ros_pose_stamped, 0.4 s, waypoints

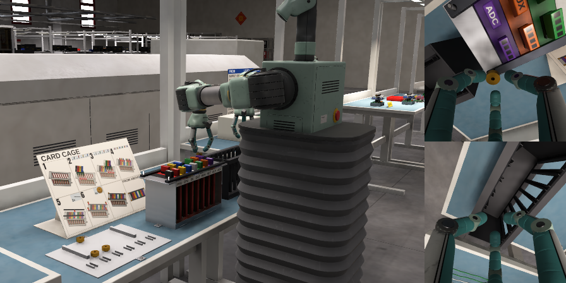R 467 -391 250, 1 1 -100, 100 -1 1, 30, tips 0 -23 147, 20 12 146, -20 11 147. L 528 -134 222, -1 1 -100, -4 100 1, 34, tips 0 25 146, 21 -12 146, -22 -12 147. Base. Camera -562 1376 627, 55 -81 -20, -83 -56 2
right_pose: {position: {x: 0.4665, y: -0.3909, z: 0.2496}, orientation: {x: -0.710, y: -0.704, z: -0.005, w: 0.001}}
right_gripper: {position: 0.0300}
right_thumb: {thumb_x: 0.0000, thumb_y: -0.0230, thumb_z: 0.1465}
right_index: {index_x: 0.0198, index_y: 0.0117, index_z: 0.1461}
right_middle: {middle_x: -0.0201, middle_y: 0.0113, middle_z: 0.1467}
left_pose: {position: {x: 0.5284, y: -0.1343, z: 0.2223}, orientation: {x: 0.019, y: -1.000, z: -0.004, w: 0.006}}
left_gripper: {position: 0.0338}
left_thumb: {thumb_x: 0.0000, thumb_y: 0.0250, thumb_z: 0.1465}
left_index: {index_x: 0.0212, index_y: -0.0125, index_z: 0.1461}
left_middle: {middle_x: -0.0219, middle_y: -0.0123, middle_z: 0.1469}
base: {forward: 0.0000, left: 0.0000, turn_left: 0.000}

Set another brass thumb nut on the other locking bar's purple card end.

right_pose: {position: {x: 0.4665, y: -0.3900, z: 0.2500}, orientation: {x: -0.710, y: -0.704, z: -0.005, w: 0.000}}
right_gripper: {position: 0.0302}
right_index: {index_x: 0.0191, index_y: 0.0116, index_z: 0.1463}
right_middle: {middle_x: -0.0204, middle_y: 0.0114, middle_z: 0.1468}
left_pose: {position: {x: 0.5038, y: 0.0276, z: 0.2361}, orientation: {x: 0.089, y: -0.996, z: 0.000, w: 0.005}}
left_gripper: {position: 0.0339}
left_thumb: {thumb_x: 0.0000, thumb_y: 0.0242, thumb_z: 0.1465}
left_index: {index_x: 0.0206, index_y: -0.0123, index_z: 0.1461}
left_middle: {middle_x: -0.0222, middle_y: -0.0126, middle_z: 0.1468}
base: {forward: -0.0002, left: -0.0002, turn_left: 0.000}
